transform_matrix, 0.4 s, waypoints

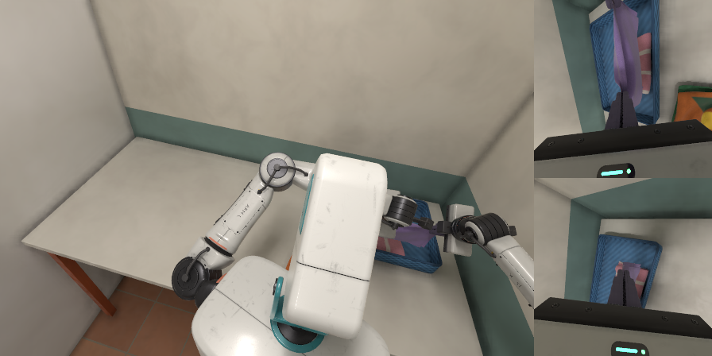R 611 -228 222, 59 13 -80, -74 -31 -60, 3. L 550 -50 222, 60 14 -79, -73 -30 -61, 2. Base. Camera -123 -17 887, 63 36 -69, 55 -83 7
right matrix: 0.325 -0.739 0.590 0.611 -0.942 -0.312 0.127 -0.228 0.090 -0.597 -0.797 0.222; gripper: 0.003
left matrix: 0.322 -0.734 0.598 0.550 -0.943 -0.304 0.135 -0.050 0.083 -0.607 -0.790 0.222; gripper: 0.002
base: 0.000 0.000 0.000

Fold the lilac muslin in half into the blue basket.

right matrix: 0.322 -0.649 0.689 0.665 -0.945 -0.261 0.196 -0.175 0.052 -0.714 -0.698 0.222; gripper: 0.000
left matrix: 0.325 -0.648 0.688 0.605 -0.944 -0.260 0.201 0.002 0.049 -0.715 -0.697 0.222; gripper: 0.004
